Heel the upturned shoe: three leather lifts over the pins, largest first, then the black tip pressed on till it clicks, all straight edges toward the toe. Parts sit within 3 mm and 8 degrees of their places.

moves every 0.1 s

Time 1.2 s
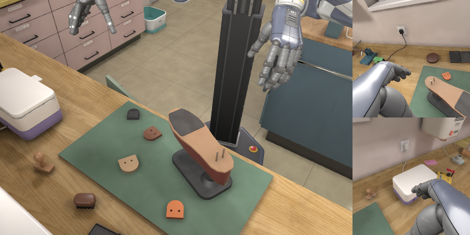C543 R437600450502588452400504504096t515488623i521606624m504606625r487607622l472604602e431579540 L545594396464593497494500600096t515512623i521394624m504394625r487393622l472396602e632582422

R501499501 L501499501
Re498505495
Re495515490
Re494520487 L501500501
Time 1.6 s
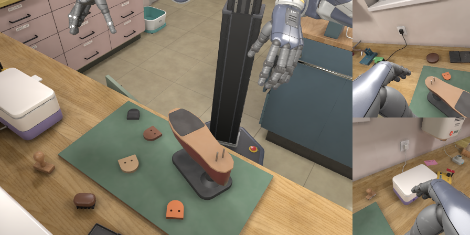C543 R437600450502588452400504504096t515488623i521606624m504606625r487607622l472604602e430582539 L545594396465593497494500600096t515512623i521394624m504394625r487393622l472396602e632582422

Re496514489
hold
hold
hold
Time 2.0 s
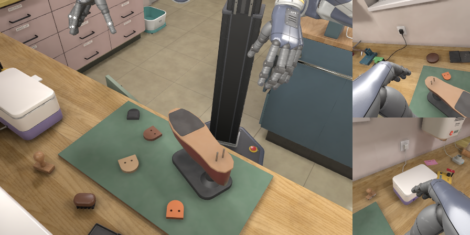C543 R437600450502588452400504504096t515488623i521606624m504606625r487607622l472604602e429585536 L545594396465593497494500600096t515512623i521394624m504394625r487393622l472396602e632582422

hold
hold
B500502498
B501508489
B502518474
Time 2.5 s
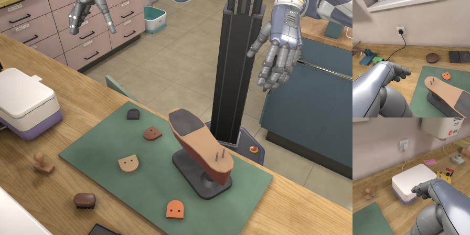C543 R437600451501588452400504505096t515488623i521606624m504606625r487607622l472604602e430585537 L544594396465594498495500600096t515512623i521394624m504394625r487393622l472396602e632582420

B503529459
B504538448
B506545439
B507549433
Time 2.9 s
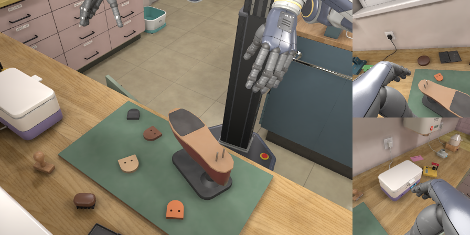C543 R442600464494588452402504520096t515488623i521606624m504606625r487607622l472604602e448585549 L539594392465593503510500599096t515512623i521394624m504394625r487393622l472396602e630582404

B507550430
B507549431
B506546435
B505541443
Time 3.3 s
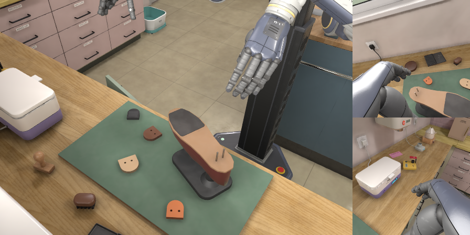C543 R451600479484588455409504541096t515488623i521606624m504606625r487607622l472604602e476585562 L531594389466593511531500595096t515512623i521394624m504394625r487393622l472396602e621582381

B504534454
B503524466
B501514480
hold
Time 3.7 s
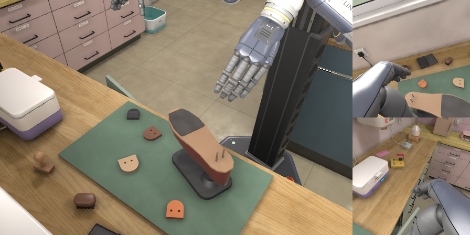C543 R458600486479588457414504550096t515488623i521606624m504606625r487607622l472604602e491585567 L527595387467593515542500591096t515512623i521394624m504394625r487393622l472396602e616582370

hold
hold
hold
hold
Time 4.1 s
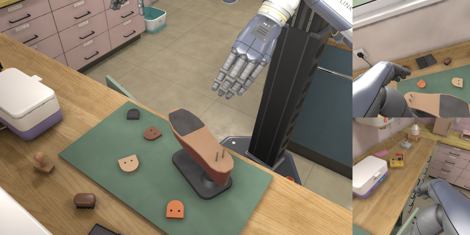C543 R457600487479588457414504550096t515488623i521606624m504606625r487607622l472604602e491585567 L526594389468594514542501591096t515512623i521394624m504394625r487393622l472396602e616582370

hold
hold
hold
hold
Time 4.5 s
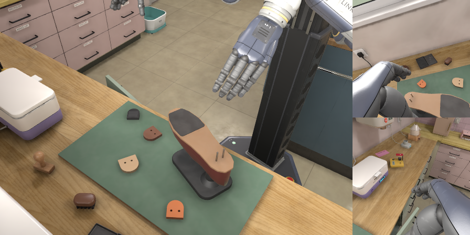C543 R457600487479588457414504550096t515488623i521606624m504606625r487607622l472604602e491585567 L527594388468593514542500591096t515512623i521394624m504394625r487393622l472396602e616582370

hold
Li501500500r500505501
Lm501500500r500528499l501515506
Li502500500m502500500r501560478l505546502
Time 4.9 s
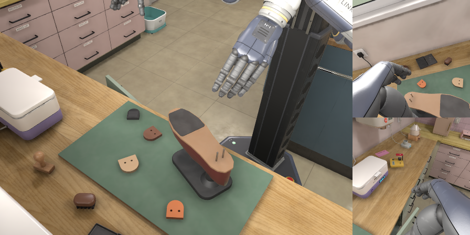C543 R457600487479588457414504550096t515488623i521606624m504606625r487607622l472604602e491585567 L527594388468593514542500591096t515512623i522394624m504394625r487411622l472404606e616582370

Lr502560452l507564478
Lr503536447l506549454
Lr502509465l503521458
Ll500500478
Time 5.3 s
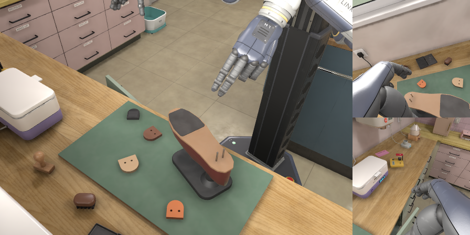C543 R457600487479588457414504550096t515488623i521606624m504606625r487607622l472604602e491585567 L527594388468593514542500591096t515512623i523394624m506394625r490460568l478462565e616582370

Ll500498493
L499500500t500494501i501510501m500507500r500500499l501499496
L494501500499500500500t500488501i501515501m500512500
L486503501497500500500t500488501i500514501m500512500
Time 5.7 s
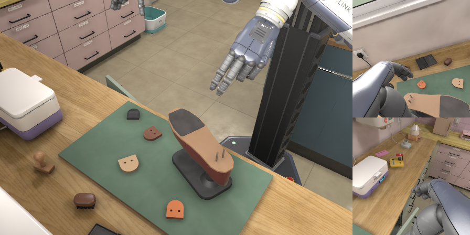C543 R457600487479588457414504550096t515488623i521606624m504606625r487607622l472604602e491585567 L524595388468594513542501591084t515504624i524407626m506402625r490460566l479461560e615582370

L476509503492501500500t500487500i500511500m500512500
L466517503487503499500t500495500i500505500m500510500
L459526504480505499500t500494500i500504500m500505500
L456533504479508499500i500500499m501500500e468500509
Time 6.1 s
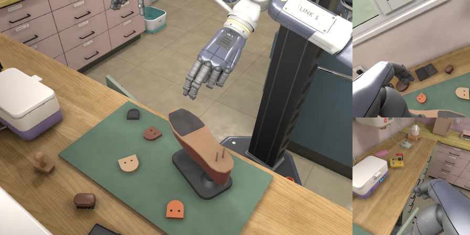C543 R457600487479588457414504550096t515488623i521606624m504606625r487607622l472604602e491585567 L508604388470595493547521585067t515495624i524414626m506413625r490460566l479461559e603580373

L457537503485512500500t500488500i500504500m500503500r500500498l500500499e475509507
L459539501491513501500t500498500i500501500m500501500r500499500l500501500e480518505
L461542500494514501500m500502500l500500501e483524504
L462544500495515500500i500499500r500500501l500500501e484525505
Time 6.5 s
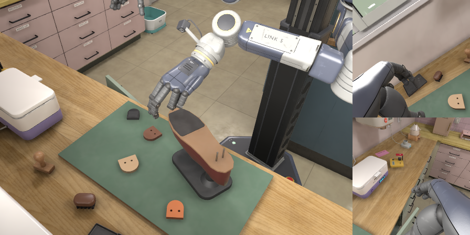C543 R457600487479588457414504550096t515488623i521606624m504606625r487607622l472604602e491585567 L489622388468594486564532570061t515491624i524415625m506414625r490459566l479461560e593587375

L463545500495515500500i500499500e484526506
L465546500496514500500e484526508
L467547501497514498500e483522510
L470548500499514493500e479519514
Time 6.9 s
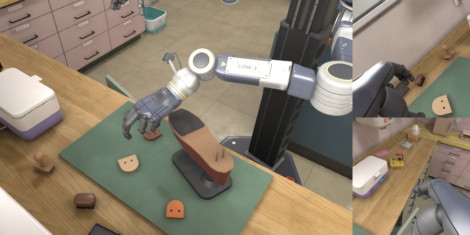C543 R457600487479588457414504550096t515488623i521606624m504606625r487607622l472604602e491585567 L473643389470595488579532553063t515492624i524415625m506414625r490460566l478461560e585597379

L474545499503512485500e472510520
L477541498505510481500
L480537499506507483500
L486535500505504486500
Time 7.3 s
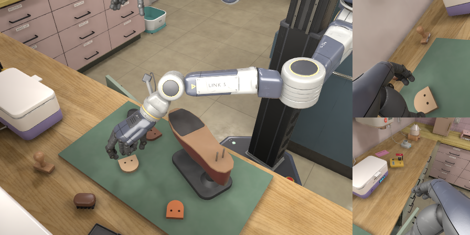C543 R457600487479588457414504550096t515488623i521606624m504606625r487607622l472604602e491585567 L463662388494600498590506543063t515492624i524415625m506414625r490460566l478461560e570602390

L494526500503502491500
L499516500
L502507499501500500500
hold
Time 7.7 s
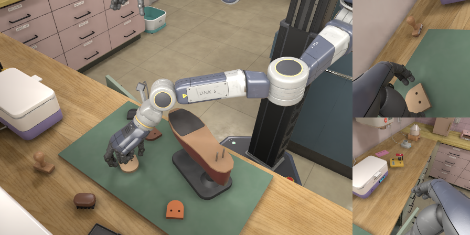C543 R457600487479588457414504550096t515488623i521606624m504606625r487607622l472604602e491585567 L462668388500600500591500542063t515492624i524415625m506414625r490460566l478461560e565606397

hold
L501499501
hold
L501502500
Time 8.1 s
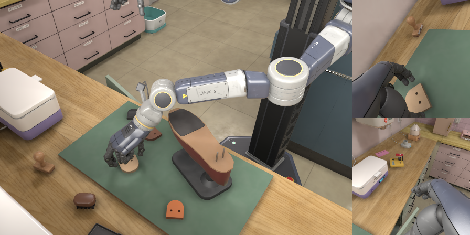C543 R457600487479588457414504550096t515488623i521606624m504606625r487607622l472604602e491585567 L462668388500600500591500542063t515492624i524415625m506414625r490460566l478461560e565606397

L502506500
L502508500
L502508500
L502506500
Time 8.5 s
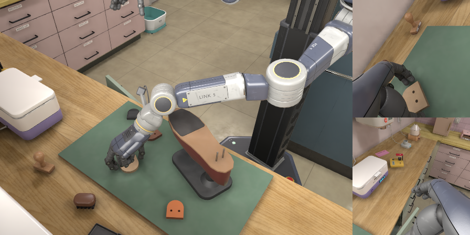C543 R457600487479588457414504550096t515488623i521606624m504606625r487607622l472604602e491585567 L462672388500600500591500542063t515492624i524415625m506414625r490460566l478461560e565608398

L501505500
hold
L502501501
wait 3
L502500501t500495500i500505500m500505500
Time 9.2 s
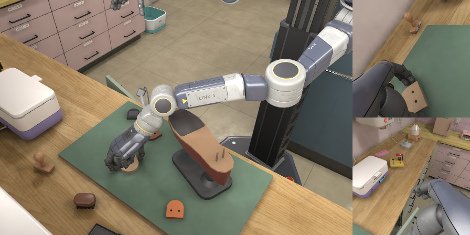C543 R457600487479588457414504550096t515488623i521606624m504606625r487607622l472604602e491585567 L462673388499600500591500542062t515492624i524415625m506415625r490460566l478461560e564608399

hold
Lt500495500i500505500
Lt500495500i500505500m500505500
Li500505500m500505500
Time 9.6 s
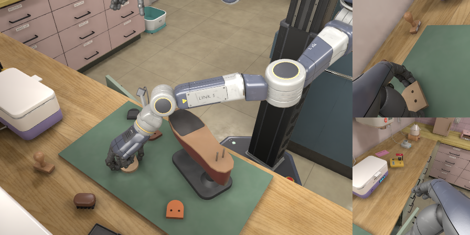C543 R457600487479588457414504550096t515488623i521606624m504606625r487607622l472604602e491585567 L462673388500600500591500542054t515488624i524419625m506419625r490460566l478461560e564608399

Lt500495500
Lt500496500i500501500m500501500r500500499l501500499
Lt500492500i500502500m500502500r500500497l501500497
hold
Rr500499500 L502500500t501491499i499504499m500503499r500500497
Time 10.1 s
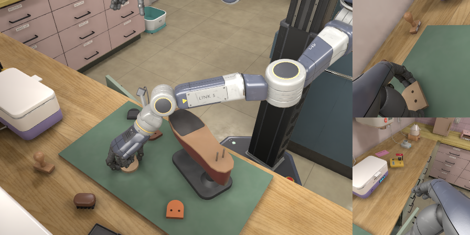C543 R457600487479588457414504550096t515488623i521606624m504606625r487607622l472604602e491585567 L462673388500600500591500542052t515487625i524420626m506420625r490460564l479461558e565608399

Ri501500500m501500500r500480501l501492504 L502500500m500504499r500500497l500500497
Ri502500500m502500500r501448487l503463506
Rr502437457l507439486 Lr500500497
Ri502500500r502456447l507445457 Li500504500r500500497l501499498
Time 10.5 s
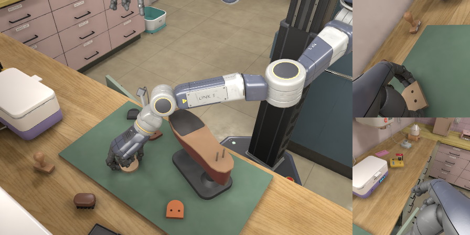C543 R457600487479588457414504550096t515488623i523605624m506606625r488556608l474567608e491585567 L462673388500600500591500542051t515487624i523421625m506421625r490460561l479461555e565608399

Rr502484459l505472452
Rr501498486l501496471
Rr500500498l500501491 Lr500499499l500499499
R502499499t500504501i500493501m500496500r500500497l500500497 L502499500
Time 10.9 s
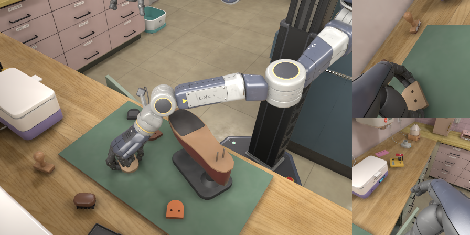C543 R457600487479588457414504550096t515488623i524605624m506606625r490539570l479539561e491585567 L462673388500600500591500542051t515487624i524421625m506421625r490460559l479460553e565608399

R503500494t500512501i500485501m500488500r500501496e498493496 L502495500t500493500r500498499
R505502488502500501500t500511501i500486501m500488500l500500499e495486491 L502488500499500500500t500494500
R508507478507498502500t500513500i500489500m500488500e484485476 L504476499498500503500e507486488
R511513468512496504500t500512500i500496500m500488500e473494458 L508467497498500507500i500503500m500503500r499500501l500500501e516482478
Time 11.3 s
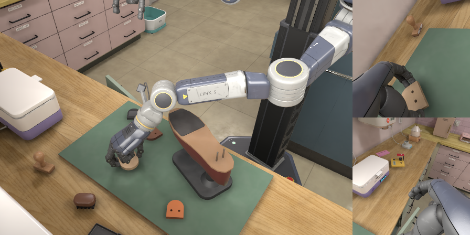C543 R459602481478589461413501549077t515500624i524590626m506594625r490540566l479539560e488581561 L463667388498600499591502542052t515487625i524421625m506421625r490458558l479459553e566605396

R512518464516492505500t500506500i500496500m500490500e470504449 L514463495496499513500
R511522464518489505500t500506500i500496500m501495500e476504450 L519462494493498518500
R512525465516486505500m501497500e483504458 L525460493493498519500
R513531462511480505500t500505500i500499500l500500499e490502470 L533457491495498515500
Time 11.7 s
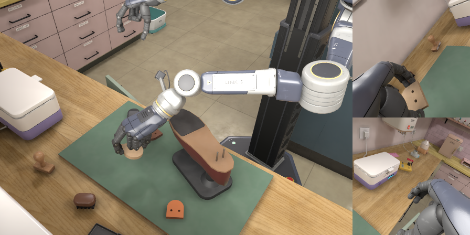C543 R463612466476595480407483533061t515509624i524585626m507585625r490540566l479539560e477582540 L469650385474596489586528543052t515487625i524421625m506421625r490458559l478459554e582598381

R514537460507476505500t500501500i500499500m500499500l501500500e495498478 L540457487496498509500
R513540460505475504500l501500500e495504482 L545461483498497503500
R513541460504474503500l500500501e495512484 L548467480500497499500
R512542461503474504500e495519486 L550473478500497497500
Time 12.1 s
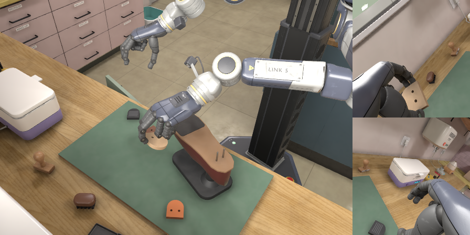C543 R469630448477595481403475494059t515510624i524584626m507584625r490540566l479539559e475584531 L488633377467593484582536545052t515487625i524421625m506421625r490458559l478459554e602589372

R512543462503474503500e496519487 L552478476502497492500r500500501
R511543463504474502500e497517486 L552483475507497484500e534475498
R510543464507475499500e498514483 L550490476511497480500e527481500
R508541465512477493500e498507476 L543496479512498482500e520488501
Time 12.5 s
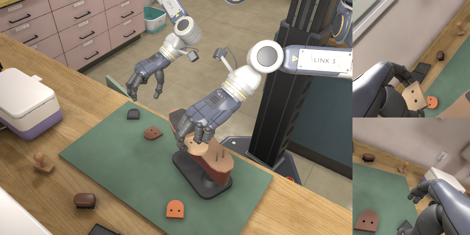C543 R474649431482597481414475455059t515510624i524584626m507584625r490540566l479539560e473591523 L512626366487599491584516552052t515487625i524421625m506421625r490458560l478459554e619579370

R507538468515482489500e499504470 L534501484509500486500e514494501
R506534472513488489500e500506468 L523503490505501493500
R505528479509493492500 L514503495502500497500
R503519488504497496500
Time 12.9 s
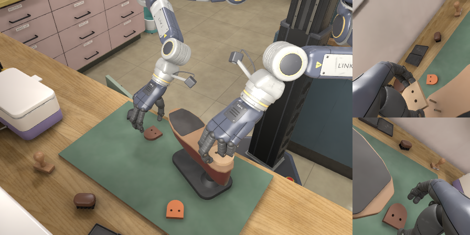C543 R477665419499600499423498436059t515510624i524584626m507584625r490540566l479539560e474593510 L523628361500600500585500553052t515487625i524421625m506421625r490458560l478459554e625578370

R502510495501499499500
R501504499
hold
hold
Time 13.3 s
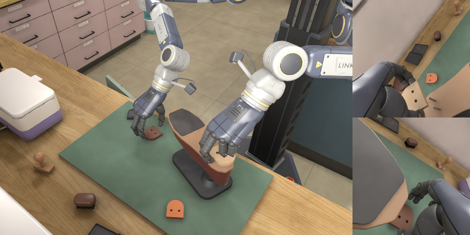C543 R478668418500600500424500435059t515510624i524584626m507584625r490540566l479539560e474595508 L524628361500600500585500553052t515487625i524421625m506421625r490458560l478459554e625578370

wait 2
L501499501
R500498502 L501498502
hold
R501499501
hold
L501500501
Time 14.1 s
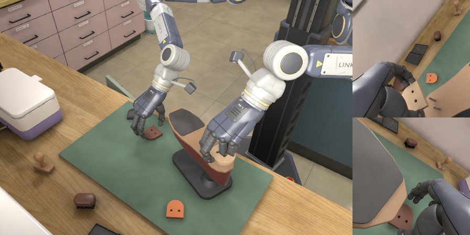C543 R478668418500600500424500435059t515510624i524584626m507584625r490540566l479539560e474595508 L524627361500600500585500553052t515487625i524421625m506421625r490458560l478459554e625578371

R501500501 L502500503
R501503501 L503500507
R501507502500499500500 L503501511
R501508502 L504504514
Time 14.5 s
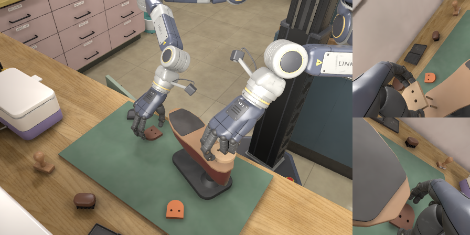C543 R478670418500600500425500434059t515510624i524584626m507584625r490540566l479539560e474596508 L524628364500600500585500553052t515487625i524421625m506421625r490458560l478459554e626578371

R500507501 L504506514501499500500
R500506501 L503507510
R501504501 L501506505500500500500
R501502501 L501505502
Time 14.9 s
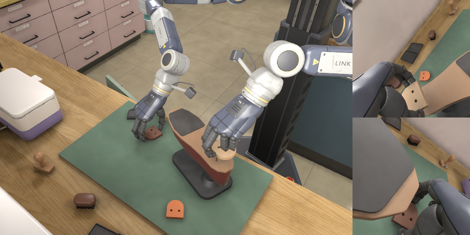C543 R478673418500600500425500434059t515510624i524584626m507584625r490540566l479539560e474598508 L525631368500600500585500553052t515487625i524421625m506421625r490458560l478459554e626579370

L501505501
L501504501
L500504501
L500504501
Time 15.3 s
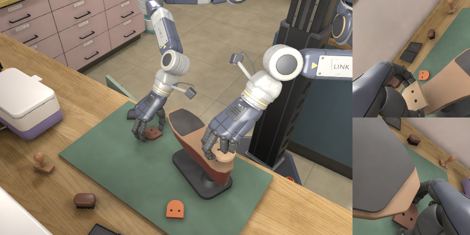C543 R478673418500600500425500434059t515510624i524584626m507584625r490540566l479539560e474599508 L525633368500600500585500553052t515487625i524421625m506421625r490458560l478459554e626580370

L501503501
L501501501
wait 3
Rm499500500
hold
hold
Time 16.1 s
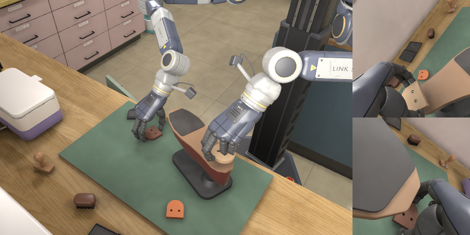C543 R478673418500600500425500434059t515510624i524584626m506584625r490540566l479539560e474599508 L525634368500600500585500553052t515487625i524421626m506421625r490458560l478459554e626581370

Rt500505500i500494500m500495500 L501505501t500493499m500504499
Ri500490500 L501510501t500492499i500504500r500500499e498502500
Rt500505500i500495500e500497498 L500511501l500500499
Rt500504500i500495500m500495500 L500510502r500499498
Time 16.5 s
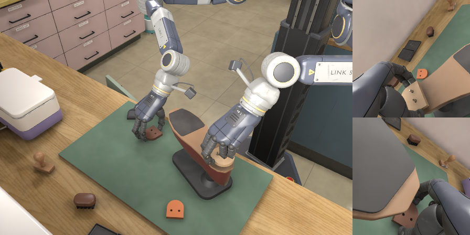C543 R478673418500600500425500434050t515514624i524578626m506579625r490540566l479539560e474598508 L525638368500600500585500553051t515487624i524421626m506421625r490459559l478459553e626581370

Rt500504500i500499500m500495500 L501510501
Rt500501500i500498500m500499500 L501507501t500494500i500503500
Rt500506499i500496499m500499499r500500499l500500498 Lt500498500i500501500m500501500r500500501
Rt500507499i499495499m500498499r500500497l501500497 Lt500501500i500499500m500499500r500501501
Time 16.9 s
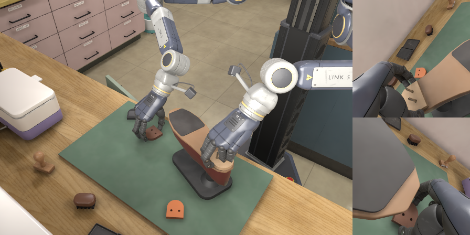C543 R478673418500600500425500434049t515514624i524578626m506578625r490540566l479539560e474598508 L525641368500600500585500553052t515487624i524421626m506421625r490458558l478459553e626583370

Rt500508499i499495499m500497499 Lt500502500i500498500m500497500
Rm500496500r500500497l501501497 Lt500503500i500496500m500496500
Rr500500497 Lt500504500i500496500m500495500
Rl500500498 Lt500503500m500497500
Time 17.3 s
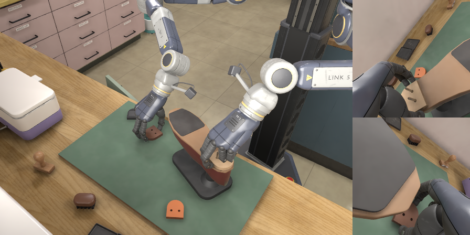C543 R478673418500600500425500434047t515515624i524577625m506577625r490540562l479540556e474598508 L525641368500600500585500553058t515490624i524417626m507417625r490459559l478459553e626583370

Rr500500497l500500498 Li500498500
Rt501506500i500496500m500498500l500500498e501518505 Li500498500r500500501l500500501
Rr500501498l500501498e503535510 Li500499500r500500502l501502503
Re507543509 Ll501502503
